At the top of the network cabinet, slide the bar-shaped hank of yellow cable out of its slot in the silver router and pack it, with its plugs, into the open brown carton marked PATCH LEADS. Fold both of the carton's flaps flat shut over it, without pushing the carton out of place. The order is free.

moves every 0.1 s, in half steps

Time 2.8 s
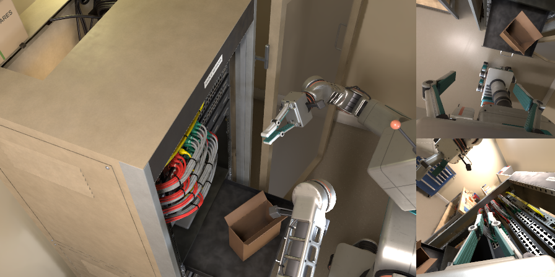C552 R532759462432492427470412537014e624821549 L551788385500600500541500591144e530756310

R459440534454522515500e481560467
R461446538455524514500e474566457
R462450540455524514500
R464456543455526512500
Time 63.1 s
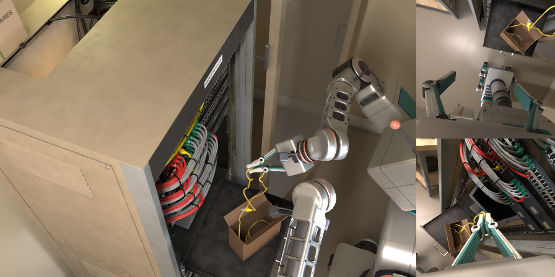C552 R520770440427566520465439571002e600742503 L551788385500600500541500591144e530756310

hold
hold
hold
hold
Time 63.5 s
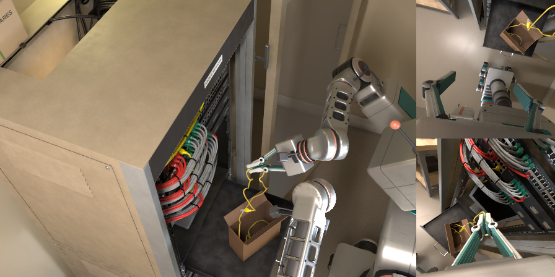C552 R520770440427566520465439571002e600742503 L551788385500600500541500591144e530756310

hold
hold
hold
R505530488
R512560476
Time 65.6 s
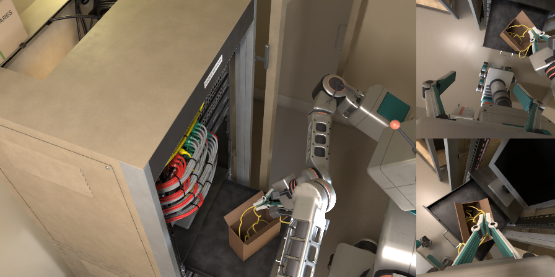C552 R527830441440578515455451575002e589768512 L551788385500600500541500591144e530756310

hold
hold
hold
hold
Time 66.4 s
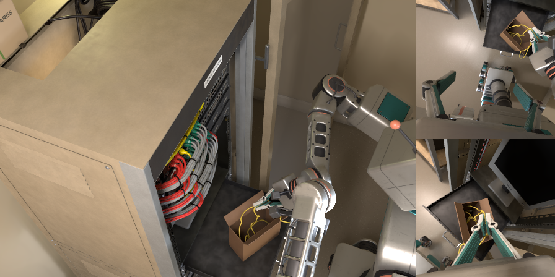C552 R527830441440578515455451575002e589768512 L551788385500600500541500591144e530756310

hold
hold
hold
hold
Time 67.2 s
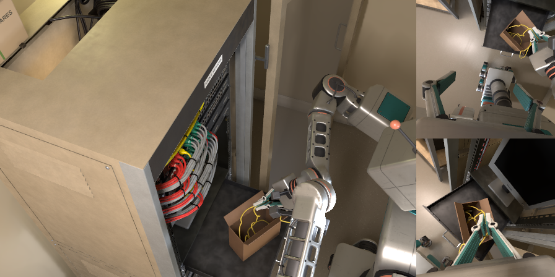C552 R527830441440578515455451575002e589768512 L551788385500600500541500591144e530756310

R508574516491500478500
R513606525486500469500
R514616527484500465500
R515612524484500465500
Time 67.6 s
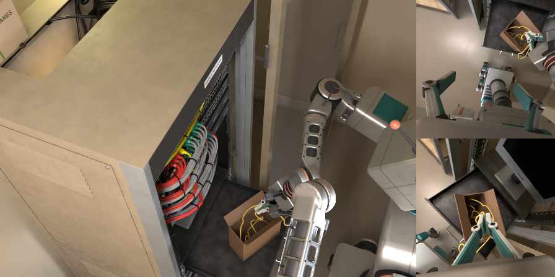C552 R528843444451587510449463578002e588778517 L551788385500600500541500591144e530756310

R515606519484500465500
R511598517485500467500
R510592515485500467500
R509588513485500467500
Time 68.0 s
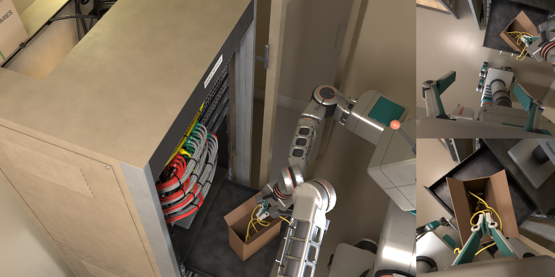C552 R530860447468595502444480580002e589791521 L551788385500600500541500591144e530756310

R511586512485500467500
R511582512487500471500
R511580512489500474500
R514572513494500483500
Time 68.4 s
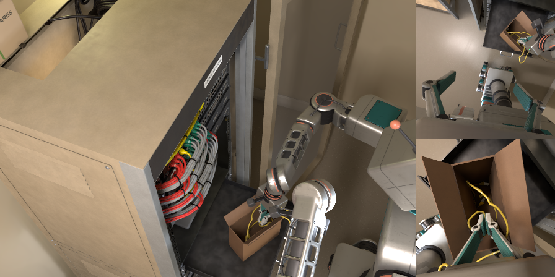C552 R532873449485599494442496581002e589801522 L551788385500600500541500591144e530756310

R515566512
R516560514498500496500
R518556513499500498513
R512540510
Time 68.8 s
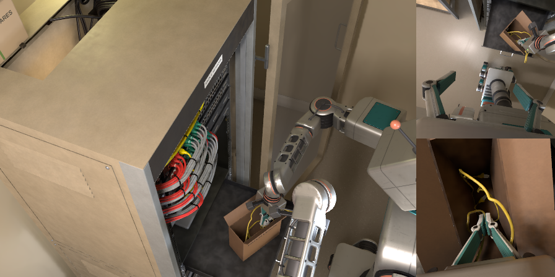C552 R535883451490599492442500581002e591808524 L551788385500600500541500591144e530756310

hold
hold
hold
hold
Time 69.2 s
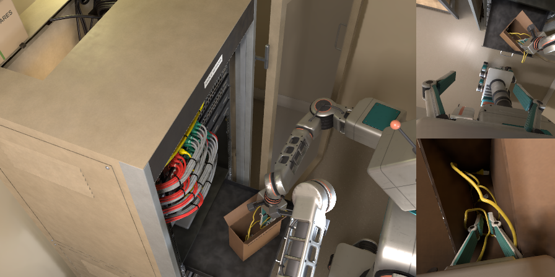C552 R536886452490599492442500581015e592810524 L551788385500600500541500591144e530756310

hold
hold
R500500500
hold
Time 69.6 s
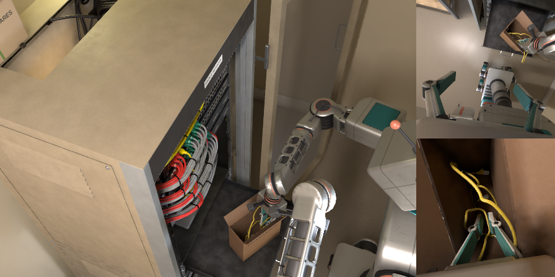C552 R536886452490599492442500581015e592810524 L551788385500600500541500591144e530756310

R500498500501500502500
R504472503502500508500
R509436504506500515500
R513404507508500520500
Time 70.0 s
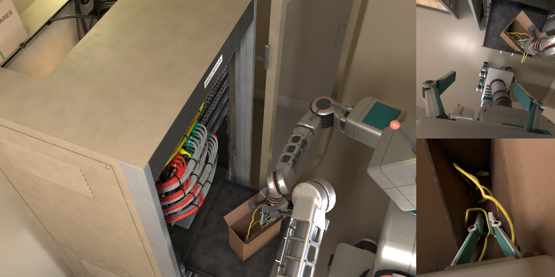C552 R536883452486599493442497581015e592808525 L551788385500600500541500591144e530756310

R517388507510500524500
R517386507511500526500
R517386507511500526531
R517386502513500525500
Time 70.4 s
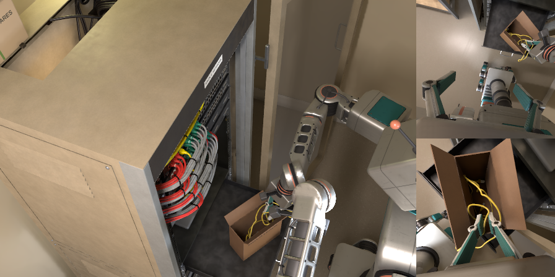C552 R538867453474597499443486581015e594794529 L551788385500600500541500591144e530756310

R518386500512500523500
R520384487509500518500
R526384476
R528384463
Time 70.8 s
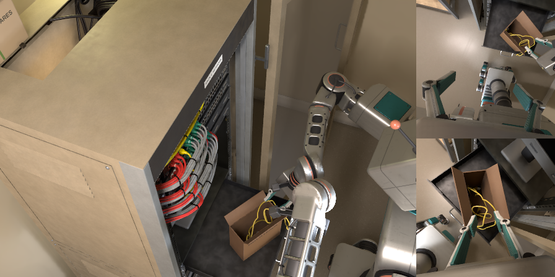C552 R542846452462592504445473579046e596779528 L551788385500600500541500591144e530756310

R532388457
R524414463
R516450478
hold
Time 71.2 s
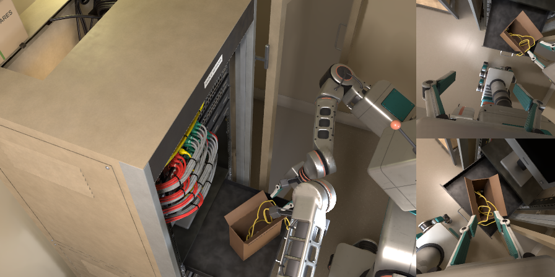C552 R546831446461592505446473579046e597766523 L551788385500600500541500591144e530756310

hold
hold
hold
R527514504504488495494
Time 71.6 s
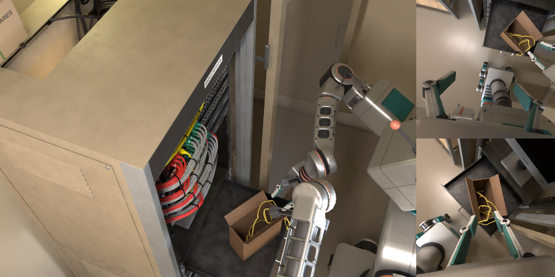C552 R546830445462592505446473579046e597766523 L551788385500600500541500591144e530756310

R553530511512476492500
R576544517514466488500
R582552519516464487500
R572560517516464487500
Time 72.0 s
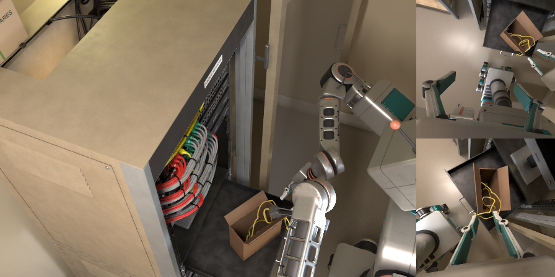C552 R556836447465594505433471568040e598768526 L551788385500600500541500591144e530756310

R560568512516464487500
R545576508514466488500
R537576506513468486500
R524558503509476491500
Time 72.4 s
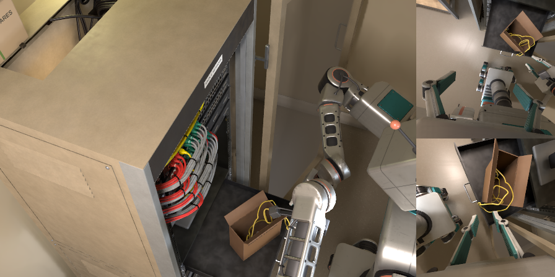C552 R565847449471595507419471551040e596775527 L551788385500600500541500591144e530756310

hold
hold
hold
hold
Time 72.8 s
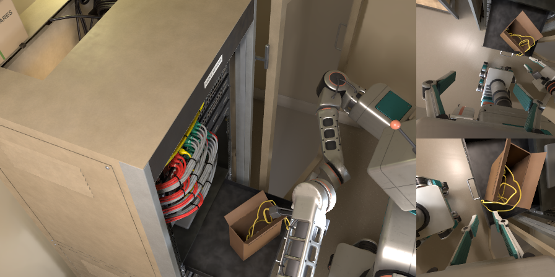C552 R566851449472596507416472546040e596778527 L551788385500600500541500591144e530756310

hold
R497508508496514500488
R494514514489528501500
R490520521485540501500
R490522521483546502500
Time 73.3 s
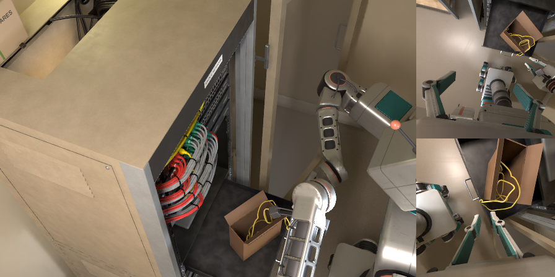C552 R565853451473596506422474556028e597780529 L551788385500600500541500591144e530756310

R490522521483546502500
R490524521483546502500
R490524521483546502500
R490524521483546502500
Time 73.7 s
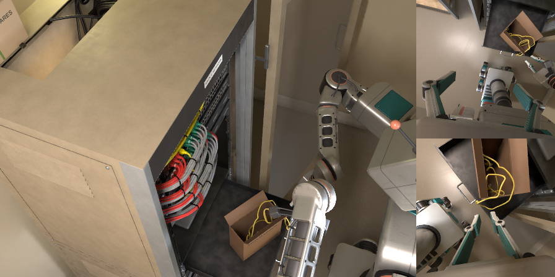C552 R564857454473596504439480577028e600782533 L551788385500600500541500591144e530756310

R490522521483546502500
R490522521483546502500e519526524
R490522523482546500500
R489524522482546500500
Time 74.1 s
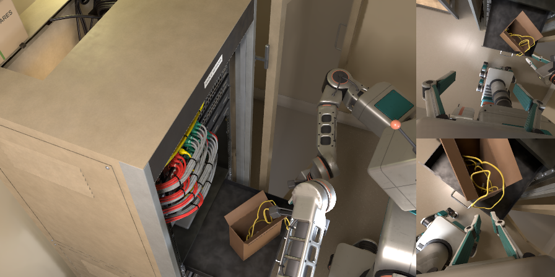C552 R562861457473596502461487591028e603786537 L551788385500600500541500591144e530756310

R490524521484546499500
R490524521484546499500
R490522521484546499500
R491522522484546499500
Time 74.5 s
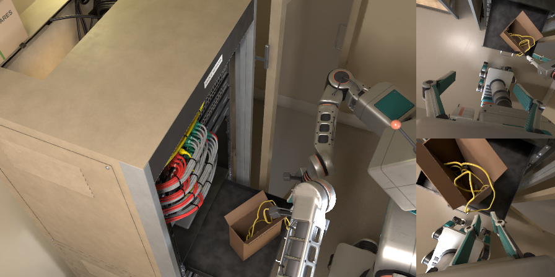C552 R561864461473596500486497599028e606789540 L551788385500600500541500591144e530756310

R490524521484546499500
R491526518484544499500
R490526516484544499500
R489528514484542499500
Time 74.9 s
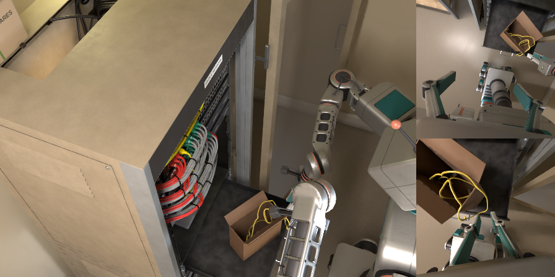C552 R560868464473596498512506599028e609792543 L551788385500600500541500591144e530756310

R484546513488532499500
R480566510493520499500
R478580505
R478580500
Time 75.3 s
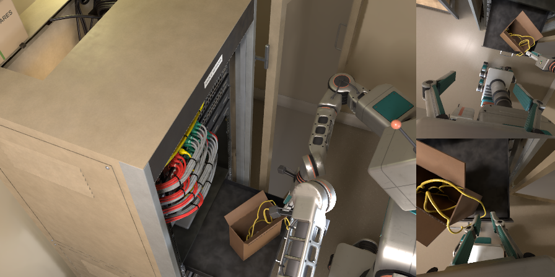C552 R557876466473596496526511596028e609799544 L551788385500600500541500591144e530756310

R481570498
R483556498
R490538498
hold
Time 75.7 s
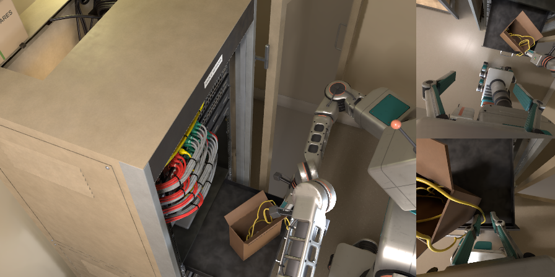C552 R554887466473596496526511596028e608807542 L551788385500600500541500591144e530756310

hold
R500500500500500500472
R500500500
hold
hold
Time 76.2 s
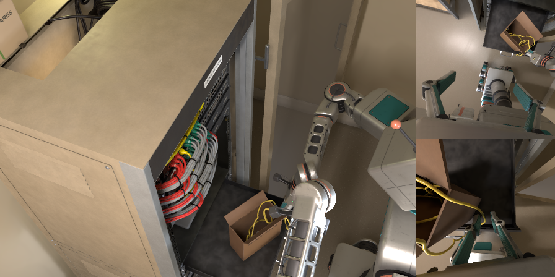C552 R554888466473596496526511596028e608807542 L551788385500600500541500591144e530756310

hold
hold
hold
hold
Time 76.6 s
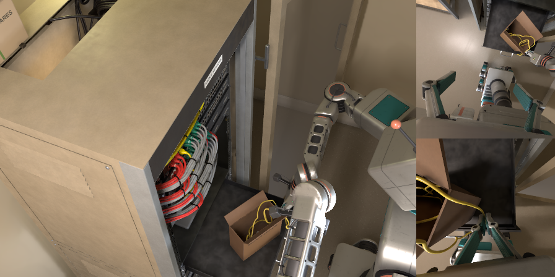C552 R554888466473596496526511596003e608807542 L551788385500600500541500591144e530756310

hold
hold
R500462500501492502500
R502424499505486504500
R502390499507480505500
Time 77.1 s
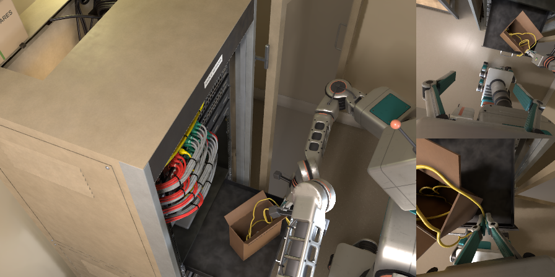C552 R554882466472596496522510597003e608804542 L551788385500600500541500591144e530756310

R504382500511478503500
R503380501510478502500
R503380501510476502500
R501380497510476502500
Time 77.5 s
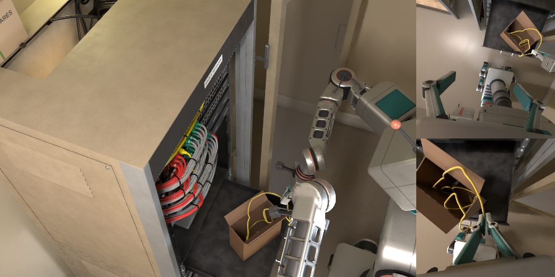C552 R554865466471596498511506599003e609791543 L551788385500600500541500591144e530756310

R499378494511476503500
R492376488511476503500
R487372484511476503500
R481370481511476503500
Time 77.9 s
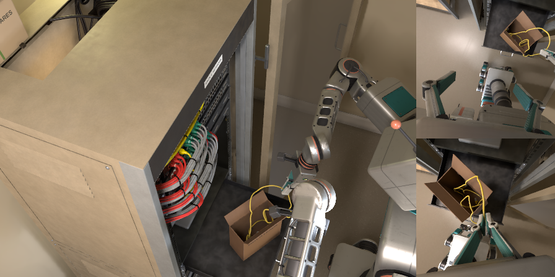C552 R553842464469595499496499600003e610777541 L551788385500600500541500591144e530756310

R476368476511476503500
R468372469511474503500
R456378462511474503500
R439388448511472503500
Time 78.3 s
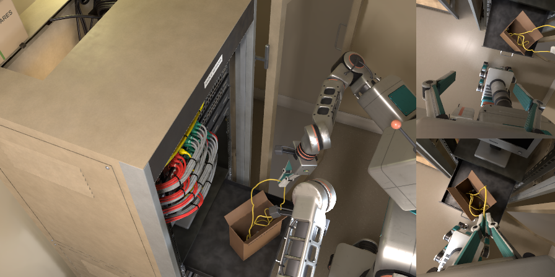C552 R547821459468595501481493598003e608764535 L551788385500600500541500591144e530756310

R423400438513472504500
R411414427513470504500
R402432423514470506500
R398464420514470506500
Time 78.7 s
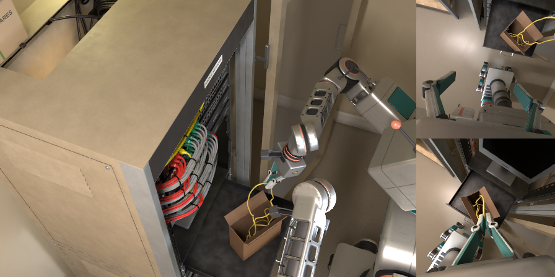C552 R533808448466594503466485593003e599758520 L551788385500600500541500591144e530756310

R397496423514470506500
R405536430513472507500
R413564437513474507500
R424584445512476505500
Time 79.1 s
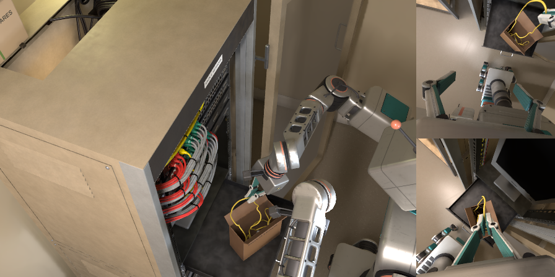C552 R517813437464593504452477585003e588763505 L551788385500600500541500591144e530756310

R431588450510478506500
R453568466507484505500
R475540482
hold
